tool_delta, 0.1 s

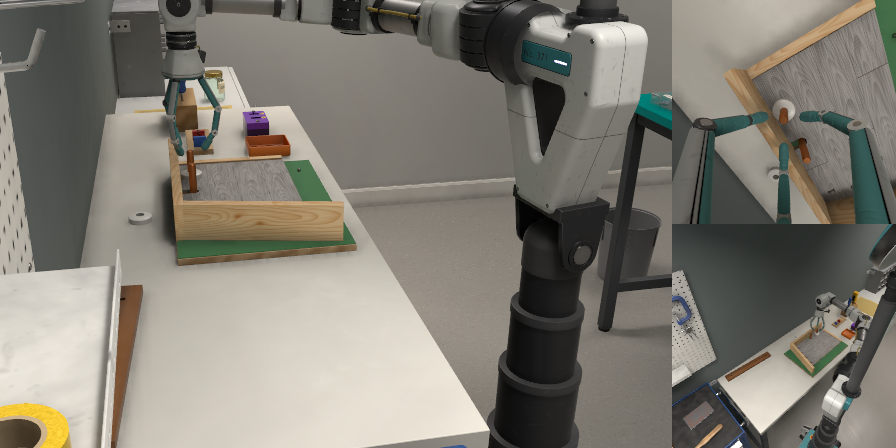R -304 514 1593, 0 100 -1, 69 -1 -72, 53, tips 0 -33 200, 28 16 200, -29 16 200. Base. Camera 614, 0 40 92, 100 -1 0

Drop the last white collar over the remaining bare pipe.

R450523479500500478501t500499500i501500500m500501499 B500500500
